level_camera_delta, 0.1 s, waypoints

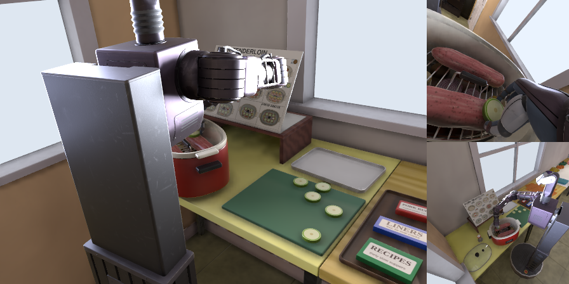R -112 489 1130, 0 100 0, -100 0 -5, 27, tips 13 13 104, 12 66 105, 6 38 53, -9 36 47, -18 35 43. Base. Camera 628, -3 43 90, 100 8 0

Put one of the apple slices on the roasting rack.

R500500500500499501507t500494500i500506500m500500500r501499501l500500500 B500500500
